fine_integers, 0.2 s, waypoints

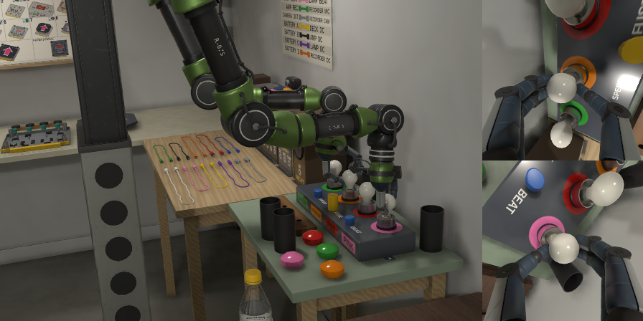R 563 -171 125, 31 35 -88, 58 66 47, 35, tips 0 -26 145, 12 27 146, -12 25 146. L 562 53 126, 47 -4 -88, -88 7 -47, 35, tips 0 27 145, 12 -26 146, -12 -25 146. Base. Camera -148 -1471 713, 24 92 -30, 96 -27 -6
56317,-17083,12502,10139,27059,6785,3522,0,-2632,14489,1152,2668,14640,-1151,2532,14633,56197,5347,12562,-18691,20352,-5168,3543,0,2706,14504,1152,-2568,14644,-1151,-2527,14639,0,0,0

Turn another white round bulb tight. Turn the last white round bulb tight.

56197,-16853,12433,17172,21935,5496,2042,0,-1857,14310,1152,2088,14513,-1152,2025,14507,56199,5461,12598,-13094,25338,-6348,2078,0,1843,14284,1151,-1977,14497,-1151,-1989,14478,-12,6,3
